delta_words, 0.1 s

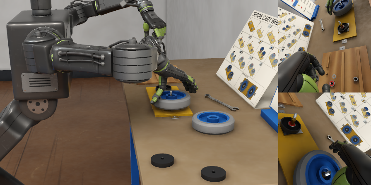R 100 477 1409, 4 100 7, 77 -7 63, 96, tips 14 -35 108, 21 125 112, 4 124 114, -12 124 110, -29 117 92. L 49 391 1849, 0 100 0, -58 0 81, 11, tips 17 -29 106, 17 -65 108, 7 -44 74, -10 -40 66, -21 -39 60. Base. Camera 508, -1 31 95, 100 2 0

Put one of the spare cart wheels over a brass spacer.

R right 0t501502502i500499501m500500500r500501500l499504497 L right 0t500501500i500499500m500500500r500500499l500500500 B500500500
